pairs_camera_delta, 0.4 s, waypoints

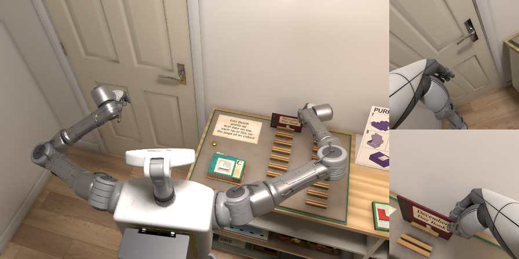R 537 -49 1801, -20 55 81, 30 -76 58, 0, tips 17 44 134, 26 58 135, 6 58 136, -11 56 129. L -333 -92 1685, 6 63 78, -15 77 -61, 104, tips 9 10 133, 25 -112 135, 7 -113 135, -11 -113 131. Base. Camera 1523, -6 -63 -78

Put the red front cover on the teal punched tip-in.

R: position x=-55 y=-25 z=-85 rotation rx=-13.1 ry=-0.5 rz=+3.2 thumb thumb_x=+2 thumb_y=+21 thumb_z=-8 index index_x=-3 index_y=-11 index_z=-5 middle middle_x=-1 middle_y=-9 middle_z=-4 ring ring_x=+0 ring_y=+1 ring_z=+1 | L: position x=+0 y=+0 z=+0 | base forward=+0 left=+0 turn_left=+0.0
